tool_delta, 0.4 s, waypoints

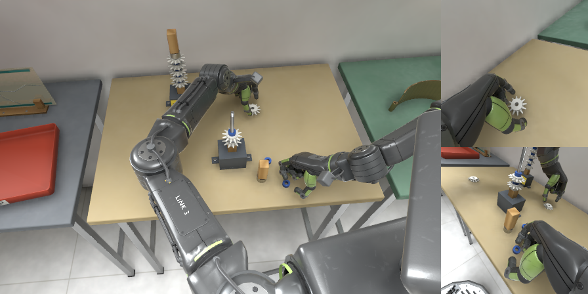R 169 733 384, -30 94 -19, -55 0 83, 18, tips 17 24 107, 17 70 108, 7 44 74, -10 41 65, -21 40 59. L 86 716 665, 32 94 -11, -33 0 -94, 37, tips 15 -11 124, 15 -83 125, 6 -44 74, -10 -40 66, -22 -39 60. Base. Camera 767, -2 82 57, 100 2 0

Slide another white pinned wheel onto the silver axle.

R480519530500499500501t500500500i500501500m500500500r500500500l500500500 L484484531500500500501t500500500i500499500m500500500r500500500l500500500
